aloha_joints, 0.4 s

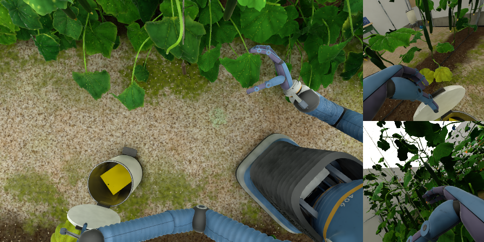R joints 27 14 -21 139 -18 -48 104, 674 -82 848, 73 69 1, 66 -69 29, 116, tips 15 -27 139, 23 111 142, 6 111 142, -11 111 137. L joints 50 21 35 92 -32 -102 71, 688 828 639, 35 7 -93, 47 -88 11, 48, tips 15 -10 144, 23 -73 142, 6 -73 142, -11 -74 137. Torso joints 131. Camera 700 228 1722, 3 -2 -100, -71 -71 0
[0.881, 0.359, 0.612, 1.601, -0.555, -1.786, 1.231, 0.41, 0.015, -0.010, 0.144, 0.023, -0.073, 0.142, 0.006, -0.073, 0.142, -0.011, -0.074, 0.137, 0.472, 0.253, -0.362, 2.426, -0.321, -0.837, 1.820, 1.00, 0.015, -0.027, 0.139, 0.023, 0.111, 0.142, 0.006, 0.111, 0.142, -0.011, 0.111, 0.137, 0.131]

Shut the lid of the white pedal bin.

[0.827, 0.331, 0.551, 1.584, -0.606, -1.697, 1.305, 0.41, 0.015, -0.010, 0.144, 0.023, -0.073, 0.142, 0.006, -0.073, 0.142, -0.011, -0.074, 0.137, 0.471, 0.253, -0.361, 2.426, -0.321, -0.836, 1.820, 1.00, 0.015, -0.027, 0.139, 0.023, 0.111, 0.142, 0.006, 0.111, 0.142, -0.011, 0.111, 0.137, 0.131]
